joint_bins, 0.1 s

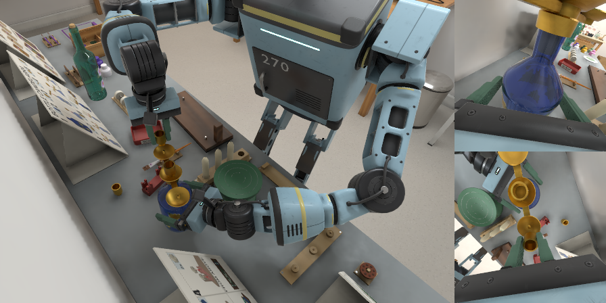R joints 115 30 -82 94 -88 98 4, 515 -128 254, -1 1 -100, 87 -49 -1, 26. L joints 79 22 -76 73 -54 32 105, 561 -60 91, 13 -93 -35, -99 -14 1, 110. Torso joints 433. Base. Camera 831 309 776, -54 -40 -74, -61 79 2

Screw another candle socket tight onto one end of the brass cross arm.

128 128 128 128 128 128 128 0 128 128 128 128 128 128 128 168 128 128 128 128
